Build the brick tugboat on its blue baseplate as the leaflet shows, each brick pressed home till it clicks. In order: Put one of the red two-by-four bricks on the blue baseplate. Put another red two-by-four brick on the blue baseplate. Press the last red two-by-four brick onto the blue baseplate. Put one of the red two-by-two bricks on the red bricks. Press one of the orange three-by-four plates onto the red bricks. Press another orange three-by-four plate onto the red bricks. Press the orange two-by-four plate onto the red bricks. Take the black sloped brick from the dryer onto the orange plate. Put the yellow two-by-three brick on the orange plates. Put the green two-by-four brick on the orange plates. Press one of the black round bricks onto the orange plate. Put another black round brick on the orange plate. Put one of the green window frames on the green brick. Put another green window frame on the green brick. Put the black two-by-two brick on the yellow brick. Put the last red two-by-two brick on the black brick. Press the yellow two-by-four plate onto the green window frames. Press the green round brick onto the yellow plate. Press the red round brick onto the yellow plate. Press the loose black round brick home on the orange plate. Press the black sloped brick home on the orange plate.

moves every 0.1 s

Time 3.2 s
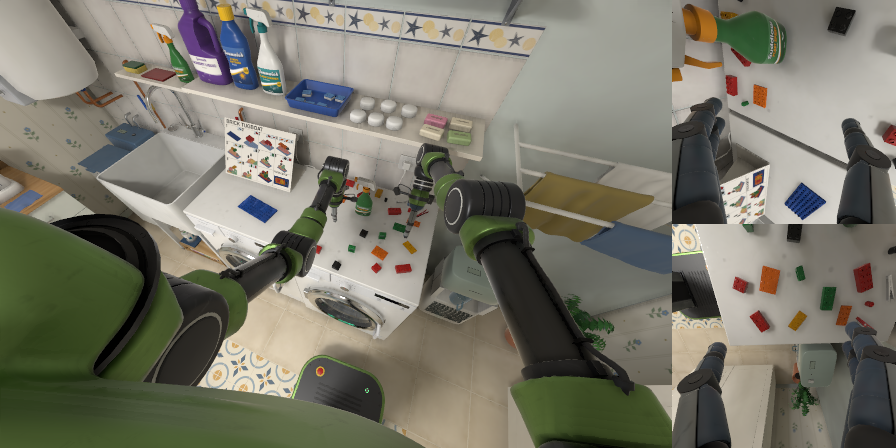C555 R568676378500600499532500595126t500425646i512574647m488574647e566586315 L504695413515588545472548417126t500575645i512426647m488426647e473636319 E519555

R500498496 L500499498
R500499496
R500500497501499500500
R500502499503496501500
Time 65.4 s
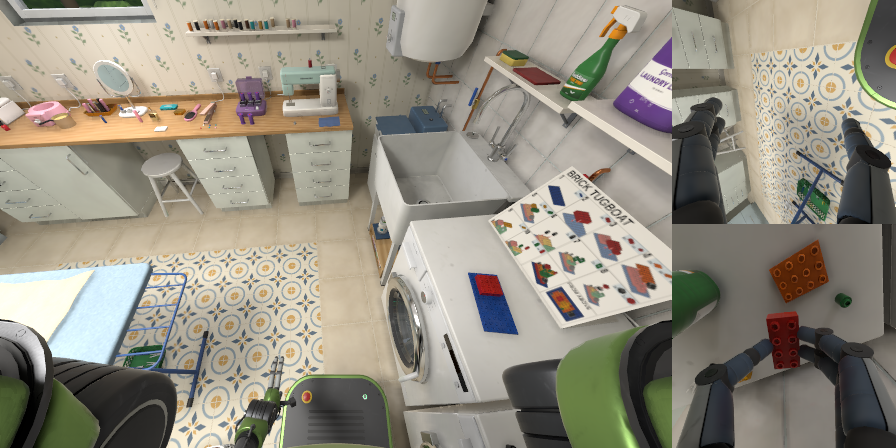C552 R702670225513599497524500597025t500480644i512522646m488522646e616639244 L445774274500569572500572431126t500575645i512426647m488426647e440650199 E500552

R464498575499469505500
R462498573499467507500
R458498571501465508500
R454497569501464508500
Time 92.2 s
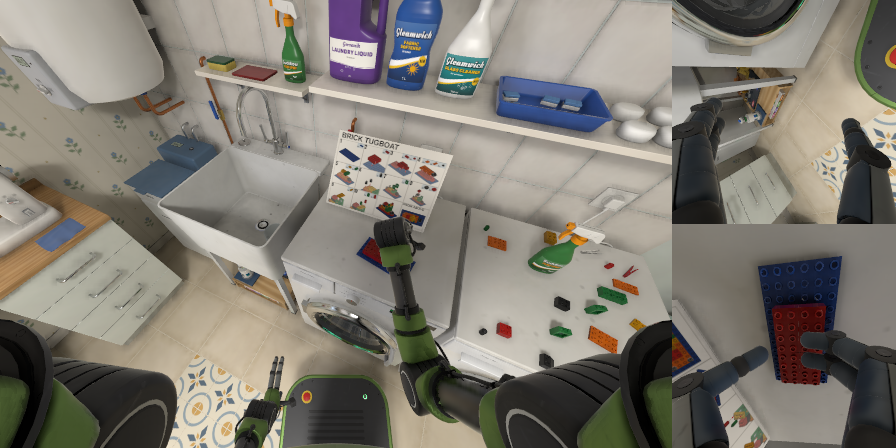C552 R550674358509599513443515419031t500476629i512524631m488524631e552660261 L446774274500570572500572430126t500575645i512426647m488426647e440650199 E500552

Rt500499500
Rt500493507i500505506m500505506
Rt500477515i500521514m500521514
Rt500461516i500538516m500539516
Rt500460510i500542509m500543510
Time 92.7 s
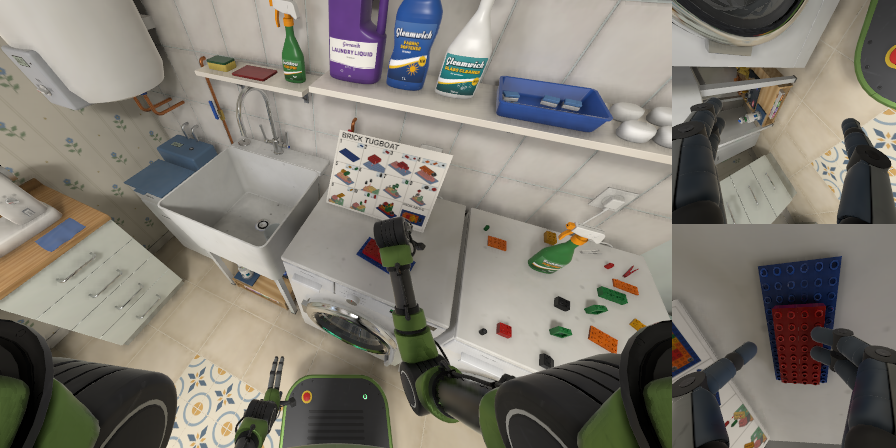C552 R550674358509599513443515419071t500455644i512544645m488543644e552660261 L446774274500570572500572430126t500575645i512426647m488426647e440650199 E500552

Rt500474503
Rt500487500i500515499m500514499
Rt500493499m500504499
Rt500496499
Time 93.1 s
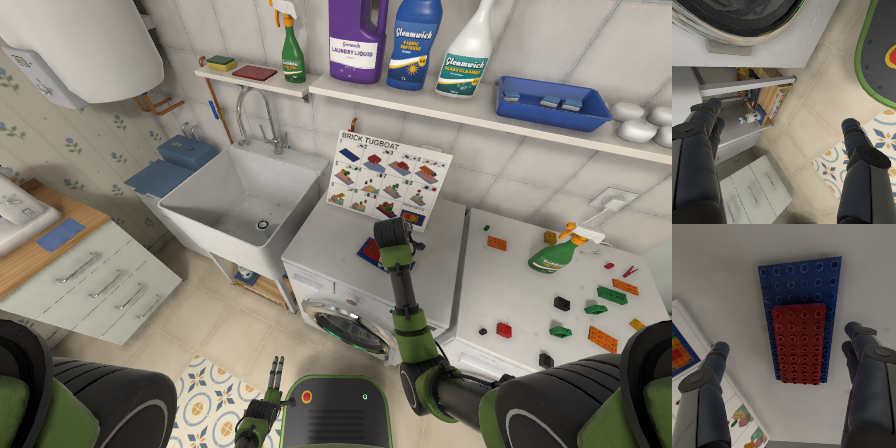C552 R550674358509599513443515419126t500427646i512574647m488573647e552660261 L446774274500570572500572430126t500575645i512426647m488426647e440650199 E500552

R502498498t500503499i500495500m500497500
R510488493t500511500i500488500m500488500
R521478486500502500500t500511500
R538477475500507500500t500510499i500490499m500490499
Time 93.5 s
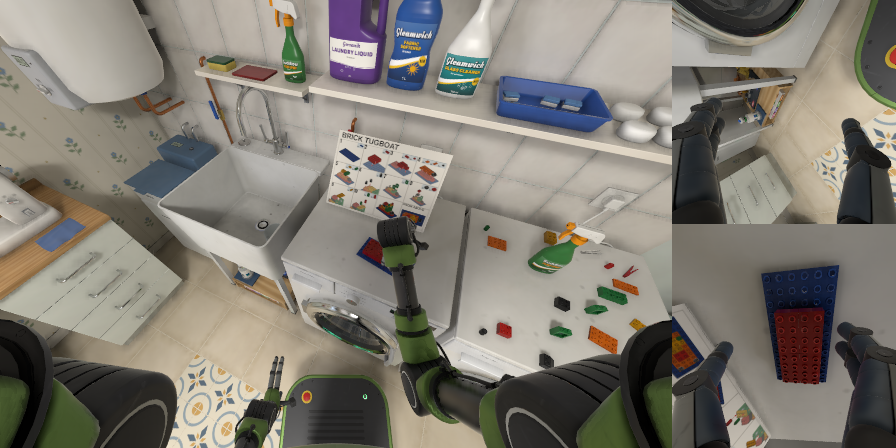C552 R553671356509599513443515420112t500435646i512564647m488564647e553660261 L446774274500570572500572430126t500575645i512426647m488426647e440650199 E500552

R553484466499513501500t500510499i500489499m500490499
R563493459499519501500t500510500i500489500m500489500
R568498456498523501500t500512500i500488500m500488500
R569500455498526501500t500512500i500487500m500488500
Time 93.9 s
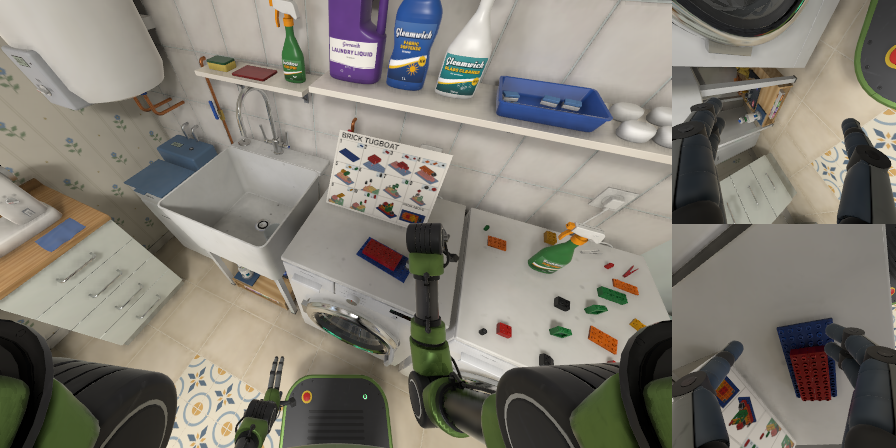C552 R572667344509599510428514432088t500447646i512551647m488552647e556661254 L446774274500569572500572431126t500575645i512426647m488426647e440650199 E500552

R569501455498528501500t500511500i500488500m500488500
R570501455498530502500t500511500i500488500m500488500
R570501455498532502500t500512500i500488500m500488500
R570501455498533502500t500507500i500499500m500494500
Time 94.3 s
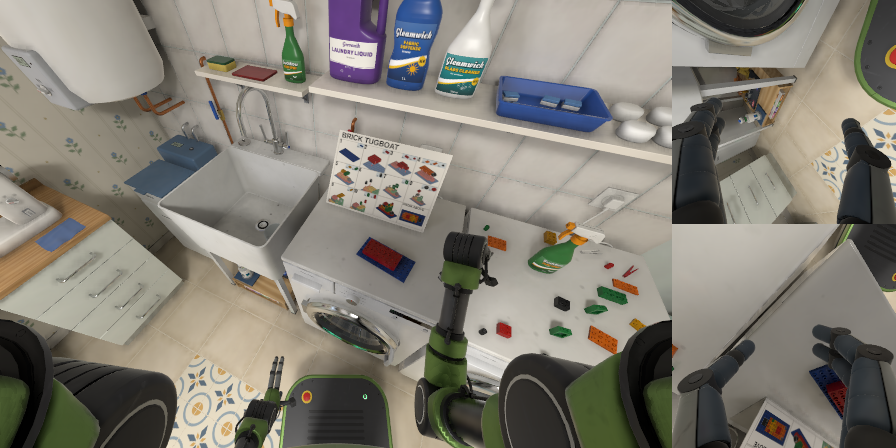C552 R596667329509599505409510459060t500460646i512537647m488538647e557661249 L446774274500569572500572431126t500575645i512426647m488426647e440650199 E500552

R570501455499534502500i500497500m500497500
R570501455499535502500t500503500i500497500m500497500
R571501455499535502500i500497500m500498500
R571501455499535502500t500506499i500495499m500495499
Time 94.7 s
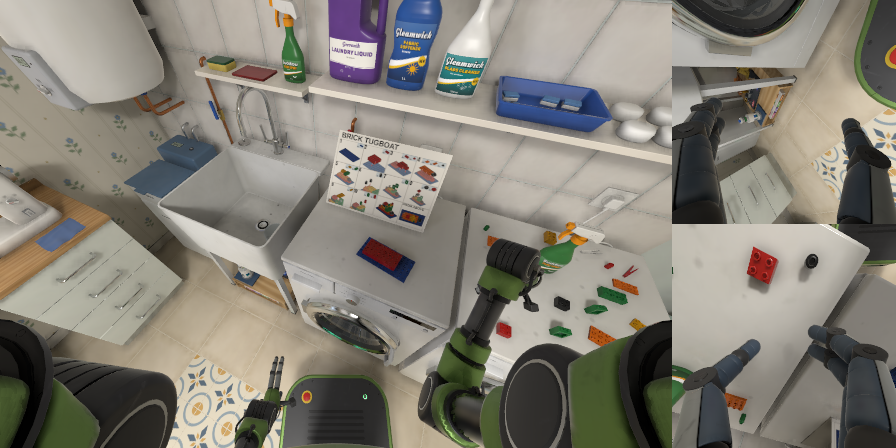C552 R616668315506600502400507493052t500465646i512534647m488534647e561661252 L446774274500569572500572431126t500575645i512426647m488426647e440650199 E500552

R571501455499534502500t500501500i500499500m500499500
R571501455499534501500t500504499i500497499m500496499
R571501455500533501500t500500501i500499500m500499500
R571501455500532501500t500500501
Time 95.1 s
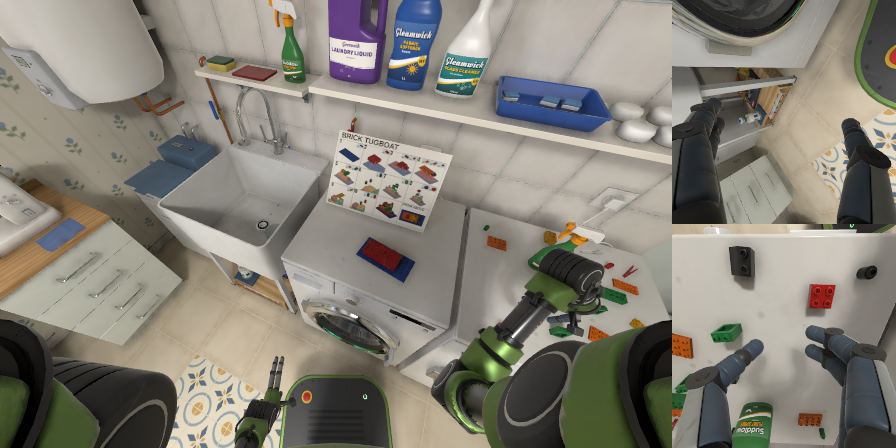C552 R643668298503600499407503536045t500469645i512531646m488530646e571659257 L446774274500569572500572431126t500575645i512426647m488426647e440650199 E500552

R570500454501530502500t500499501i500500501
R570500454500529501500
R570500455500527501500t500500499
R566501457500523500500
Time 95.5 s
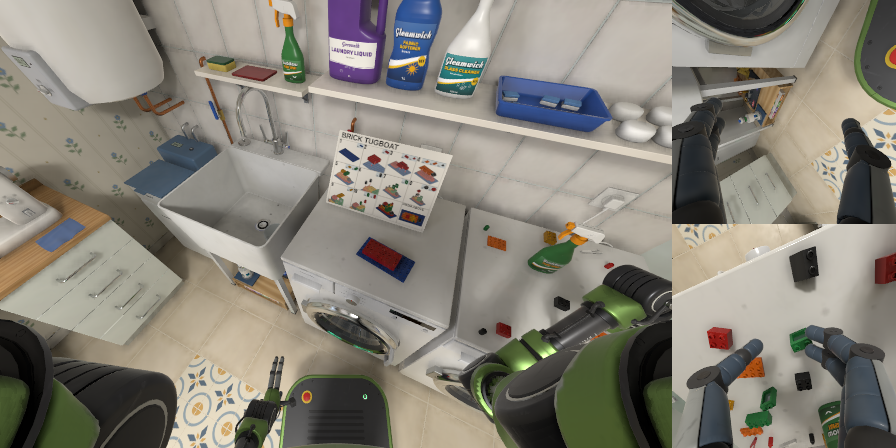C552 R667669283500600500425500566046t500468646i512531647m488531646e587655260 L445774274500569572500572431126t500575645i512426647m488426647e440650199 E500552

R561503461501519500500
R550508467501512500500
R538511475500507499500
R523510485
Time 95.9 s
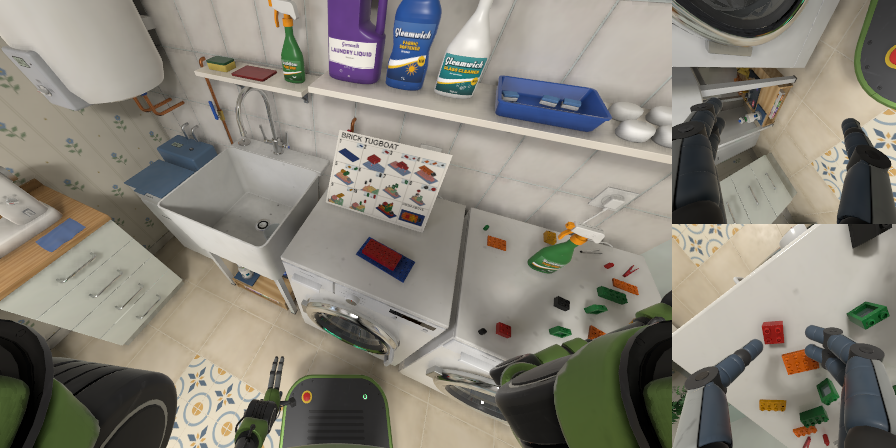C552 R685671271499600501437499578046t500468645i512531647m488531646e599649259 L445774274500569572500572431126t500575645i512426647m488426647e439650199 E500552

hold
hold
hold
R499499500500500500500
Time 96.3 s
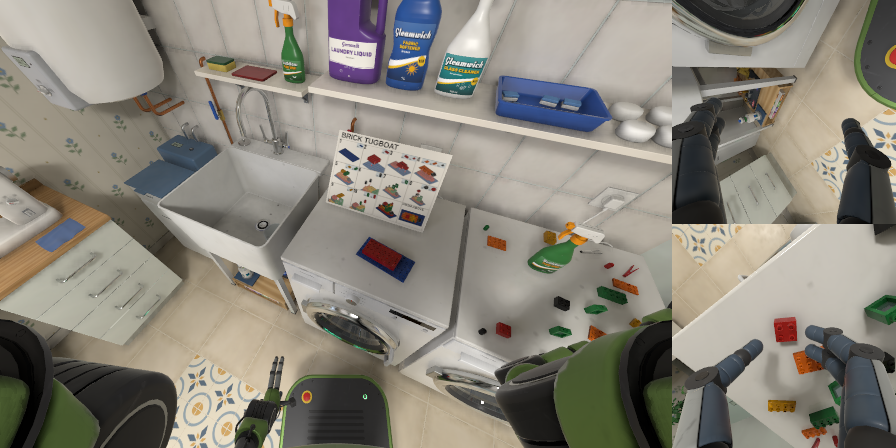C552 R688673270500600500438500578046t500468645i512531647m488531646e601649258 L445774274500569572500572431126t500575645i512426647m488426647e440650199 E500552

R499501500
R499512500
R498524501
R498529501
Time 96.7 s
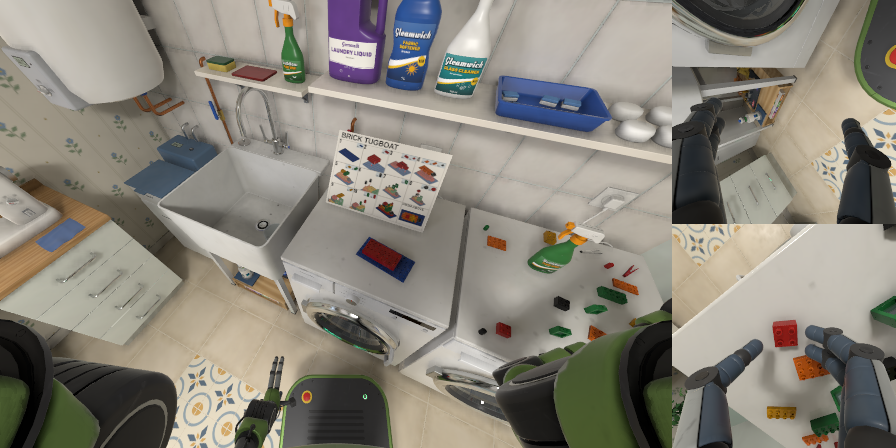C552 R687678270499600500438499578046t500468645i512531647m488531646e600649258 L445774274500569572500572431126t500575645i512426647m488426647e440650199 E500552

R498525501
R499515500
hold
hold
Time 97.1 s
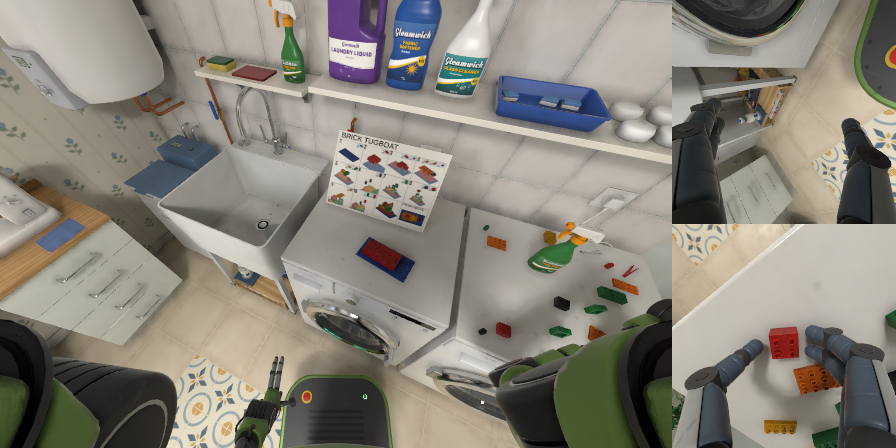C552 R687683270499600500438499578046t500468645i512531647m488531646e598650257 L445774274500569572500572431126t500575645i512426647m488426647e440650199 E500552

hold
hold
R499499500
R498499500
hold
R498498500
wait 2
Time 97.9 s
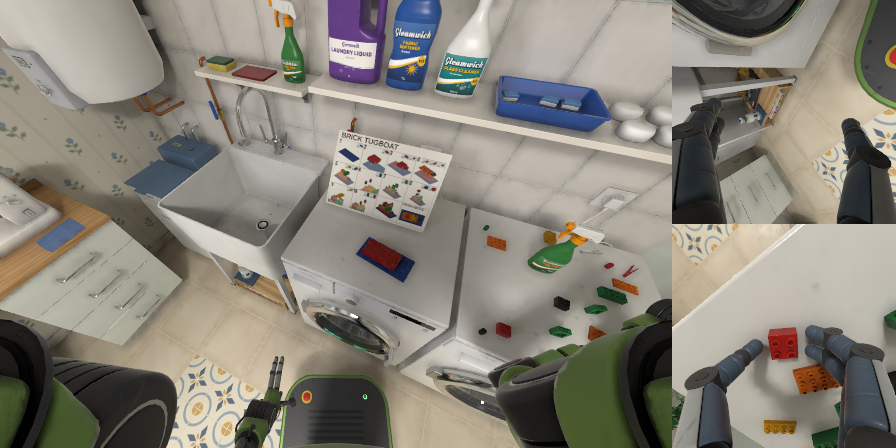C552 R687683270499600500438499578046t500468645i512531647m488531646e598650257 L445774274500569572500572431126t500575645i512426647m488426647e440650199 E500552

R499499500
hold
Rt500508500i500491499m500492500
Rt500511500i500488499m500489500
Rt500512500i500488500m500489500
Rt500502500i500499500m500499500
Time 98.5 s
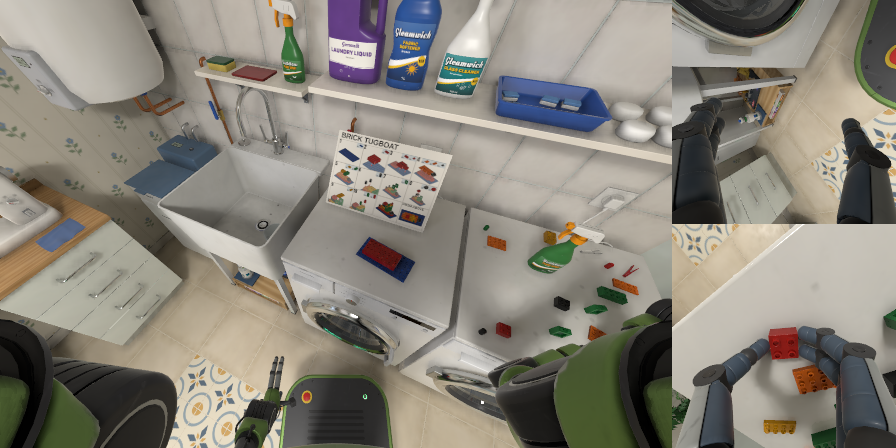C552 R687683270499600500438499578029t500476645i512522646m488522646e598650257 L445774274500569572500572431126t500575645i512426647m488426647e440650199 E500552

Rt500507497i500495498m500495498
Rt500518492i500487495m500487495
Rt500527487i500478492m500479492
hold
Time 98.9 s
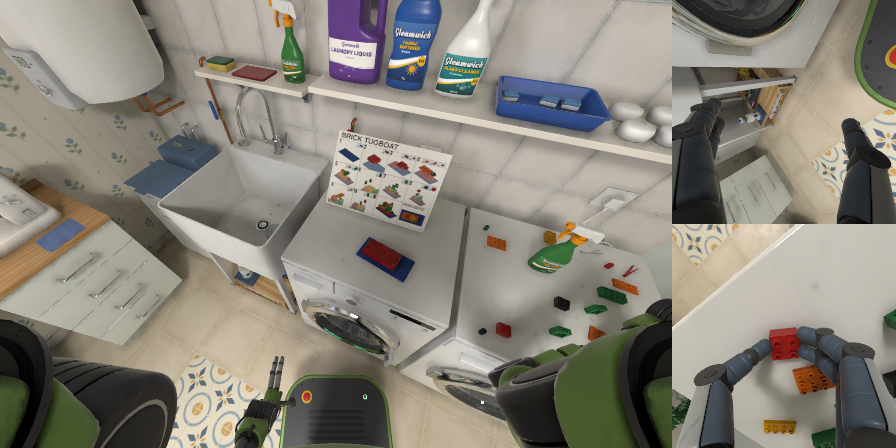C552 R687683270499600500438499578026t500479644i512522646m488522646e598650257 L445774274500569572500572431126t500575645i512426647m488426647e440650199 E500552

R499497500t500524490i500478492m500478492
R499494500t500523490
R499488500
R499482499
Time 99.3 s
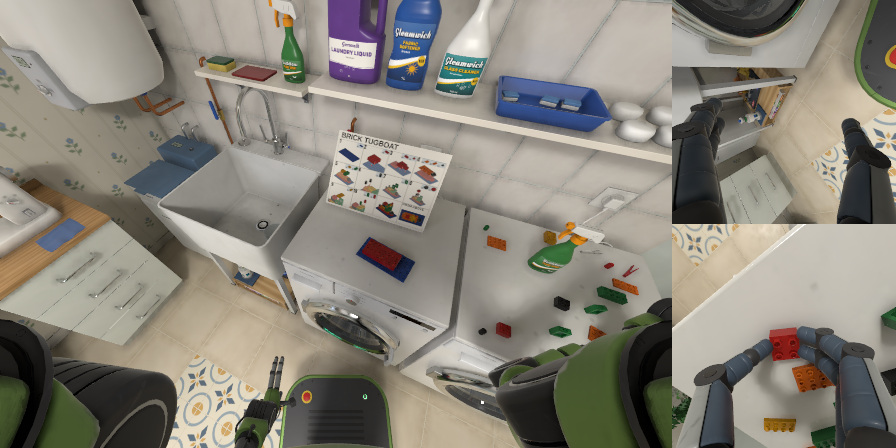C552 R687682270499600500438499578025t500480643i512522646m488522646e598650258 L445774274500569572500572431126t500575645i512426647m488426647e440650199 E500552

R499476499
R499472499
R499475500
R499484500
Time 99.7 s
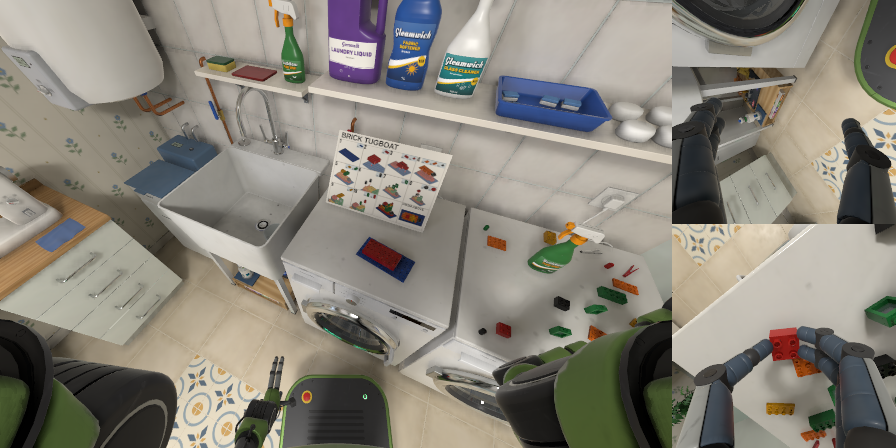C552 R687673270500600500438500578025t500480643i512522646m488522646e600649258 L445774274500569572500572431126t500575645i512426647m488426647e440650199 E500552

hold
hold
hold
R484496507
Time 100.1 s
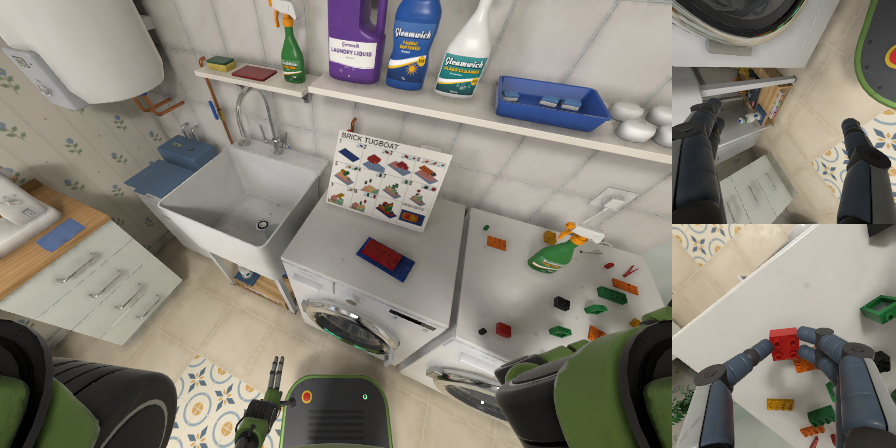C552 R687672270499600500438500578025t500480643i512522646m488522646e601649258 L445774274500569572500572431126t500575645i512426647m488426647e439650199 E500552

R467493514500499500500
R448492524500493500500
R436494529500486500500
R429496532500478500500
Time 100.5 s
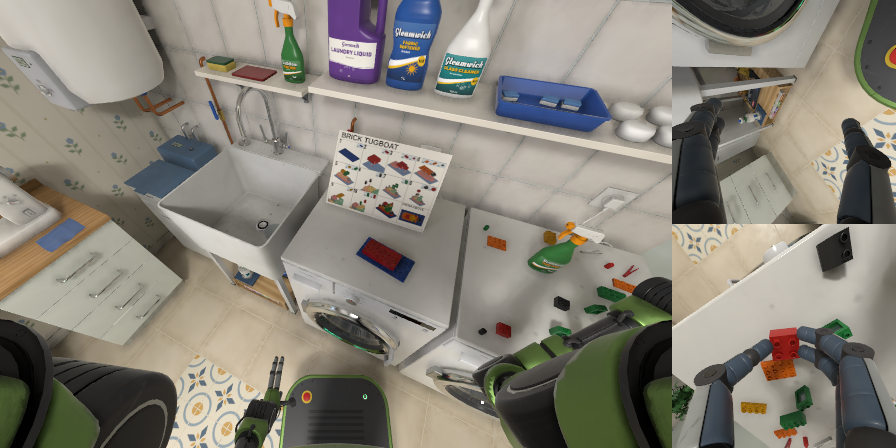C552 R673670277500600500433500574025t500480643i512522646m488522646e591653259 L445774274500570572500572430126t500575645i512426647m488426647e439650199 E500552

R426497534501474501500
R426497536501471501500
R426497538501468502500
R427497540500466502500
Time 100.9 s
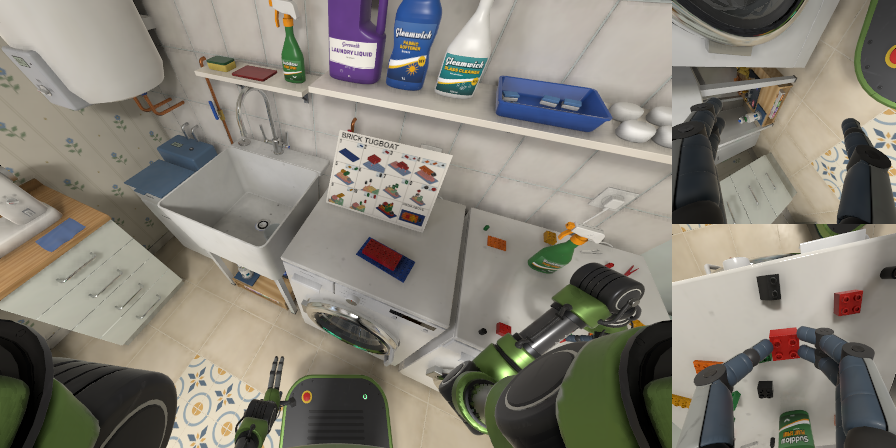C552 R649669289500600501413500549025t500480643i512522646m488522646e574659256 L445774274500570572500572430126t500575645i512426647m488426647e440650199 E500552

R428497541500464502500
R429497543501463502500
R430497543501462502500
R430498545501462502500t500522491i500477491
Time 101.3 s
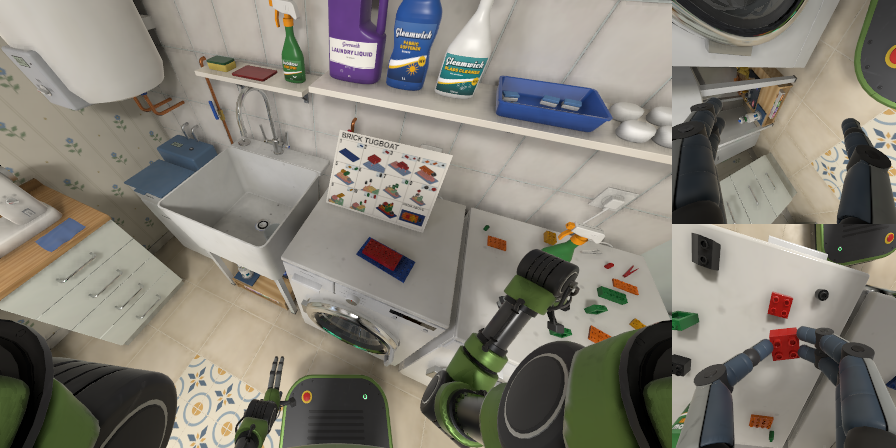C552 R622668305498600500400498503025t500480643i512522646m488522646e562661251 L446774274500570572500572430126t500575645i512426647m488426647e440650199 E500552

R431498545500462502500
R431498546500463502500
R431498547500463502500
R431498548501464503500
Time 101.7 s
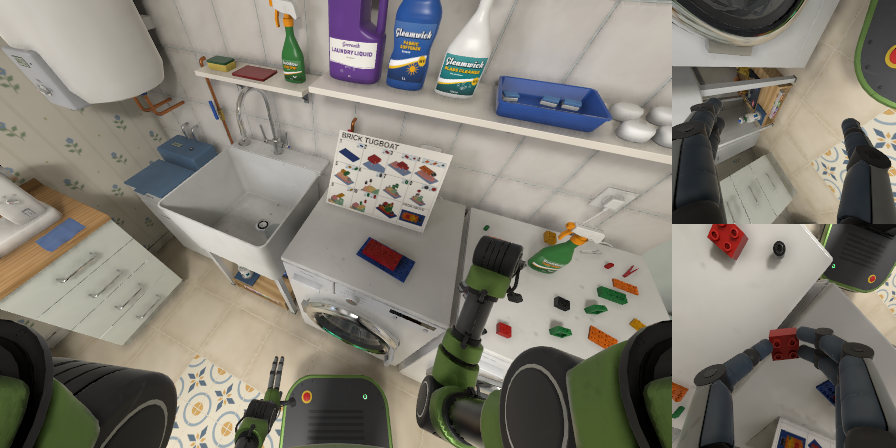C552 R598667320498600498408497461025t500479644i512522646m488522646e559661250 L446774274500570572500572430126t500575645i512426647m488426647e440650199 E500552

R432498548500465503500
R432498548500468502500
R432499548500470502500
R435502545500474502500
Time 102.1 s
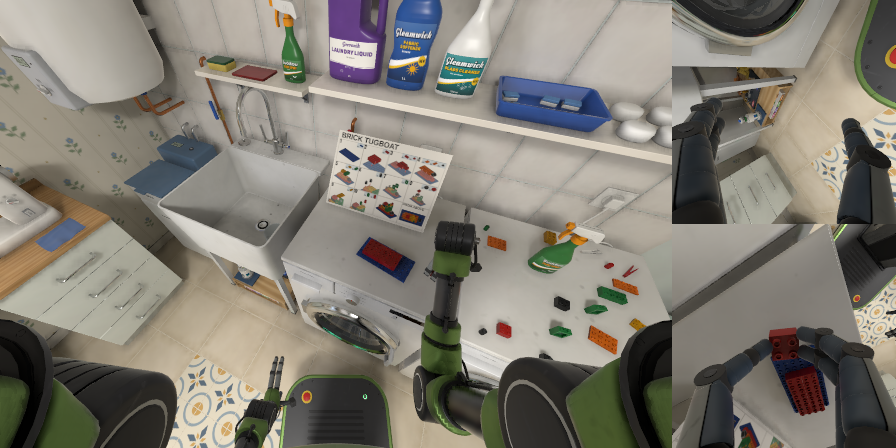C552 R576667336497600496429495430025t500479644i512522646m488522646e558661256 L446774274500570572500572430126t500575645i512426647m488426647e440650199 E500552

R442507540501479502500
R455515531501486501500
R469522522501492501500
R483519512
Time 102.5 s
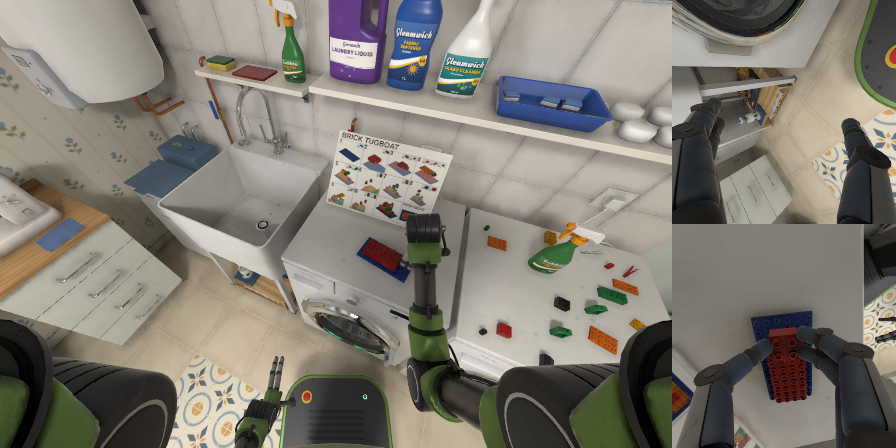C552 R561672346497600495441495419025t500479644i512522646m488522646e555660261 L446774274500570572500572430126t500575645i512426647m488426647e440650199 E500552

hold
R498503501
hold
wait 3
R501500499
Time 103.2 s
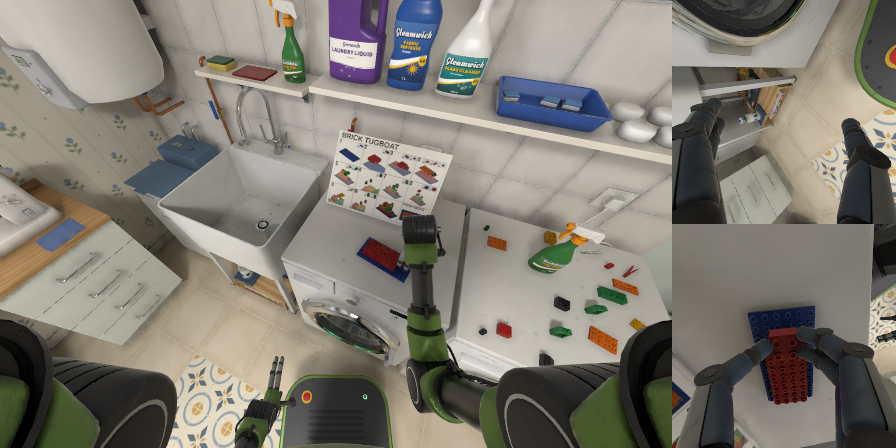C552 R560674347497600496442495419025t500479644i512522646m488522646e555660261 L446774274500570572500572430126t500575645i512426647m488426647e440650199 E500552

hold
R501500499
hold
hold
R500507499499500499500
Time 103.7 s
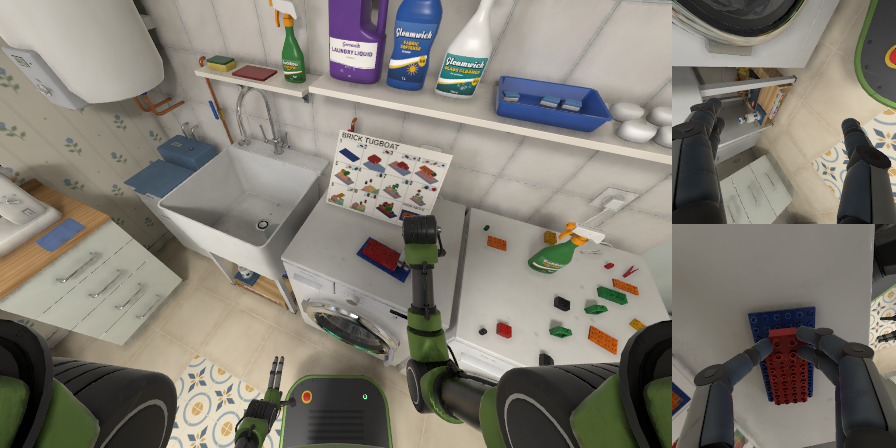C552 R560674347497600496442495419025t500479644i512522646m488522646e555660261 L446774274500570572500572430126t500575645i512426647m488426647e440650199 E500552

R500514498
R499518499499500498500
R498516500500500499500
R498510500
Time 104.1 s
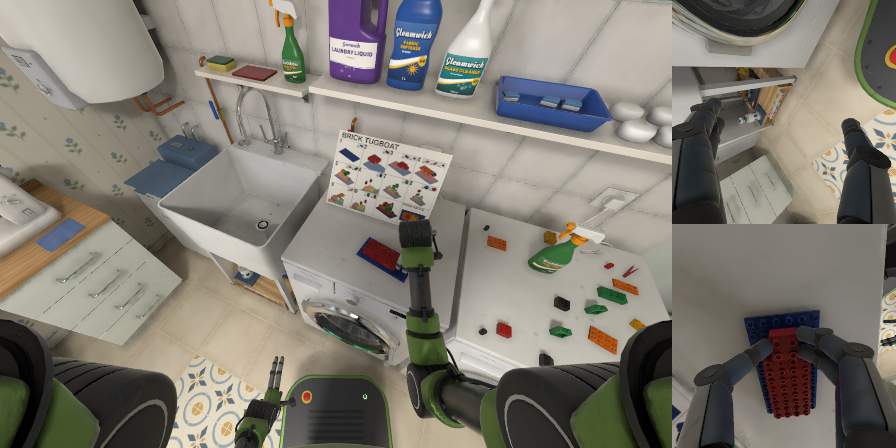C552 R560679347498600495442495419025t500479644i512522646m488522646e555660259 L446774274500570572500572430126t500575645i512426647m488426647e440650199 E500552

hold
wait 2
R500500500
R500500500500500501500
R500502500
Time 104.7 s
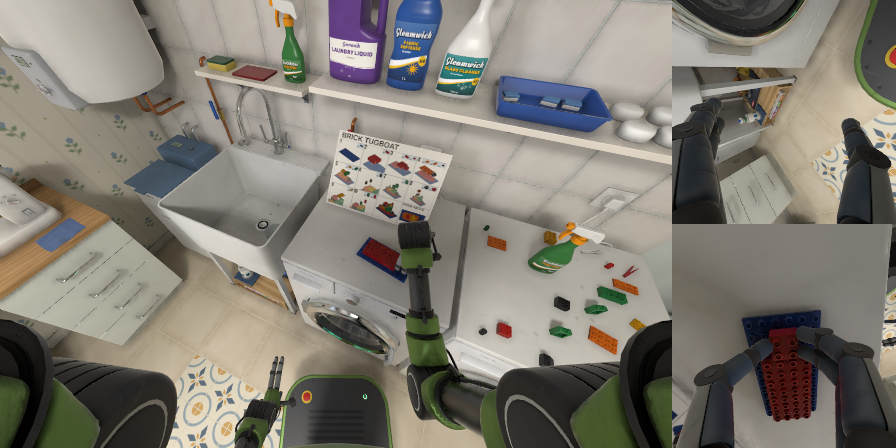C552 R559680347498600495442495419025t500479644i512522646m488522646e555660258 L446774274500570572500572430126t500575645i512426647m488426647e440650199 E500552

R500503500t500522492m500478491
R500504500
R500505499
R500507499
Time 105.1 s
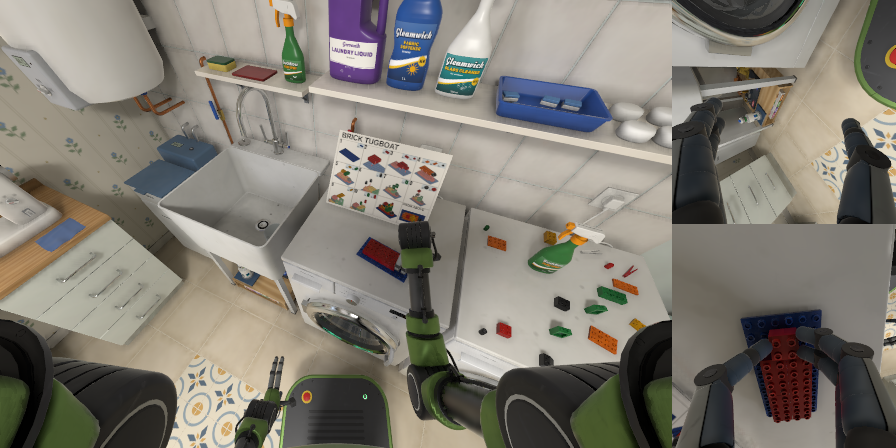C552 R559681348497600495442494419025t500479644i512521646m488521645e555660258 L446774274500569572500572431126t500575645i512426647m488426647e440650199 E500552

R500510499
R500512499499500500500
R500513499
Rt500525488i500480493m500480493
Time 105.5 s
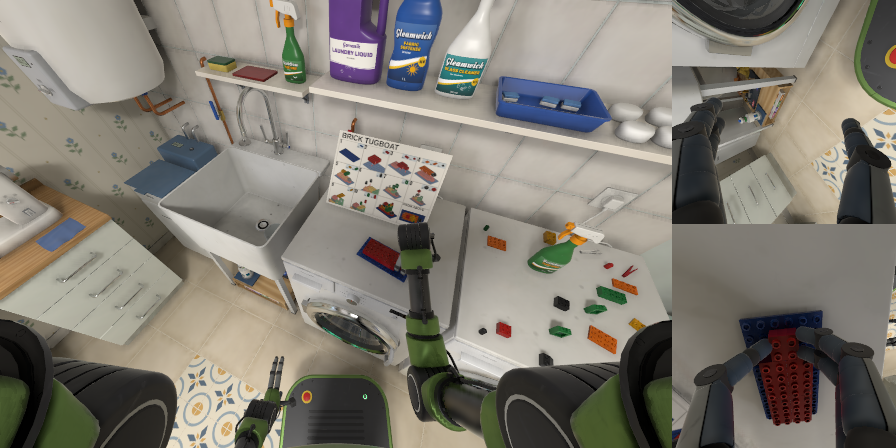C552 R560682348497600495442495419025t500479644i512521645m488521645e555661258 L446774274500569572500572431126t500575645i512426647m488426647e440651200 E500552

hold
R500509500
R500505500
R500502499
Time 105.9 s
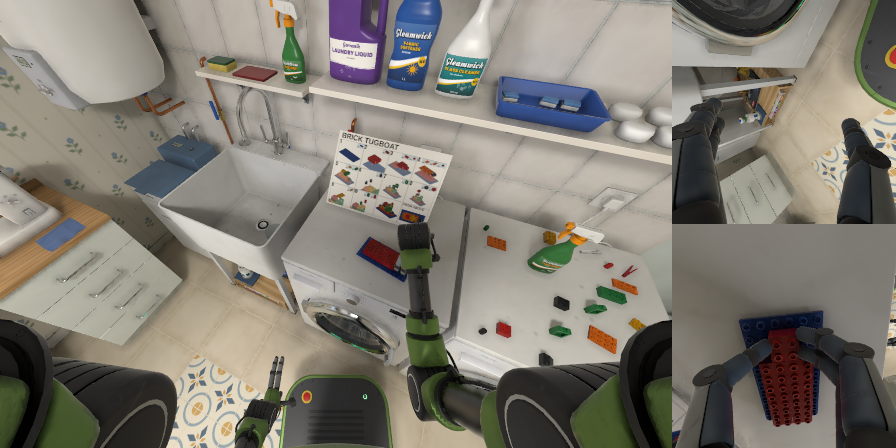C552 R560682348497600495442494419025t500479643i512521645m488521645e555660258 L446774274500569572500572431126t500575645i512426647m488426647e440651200 E500552

R500500499
R500500499
R500500499
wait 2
Rt500513496i500489497m500489497
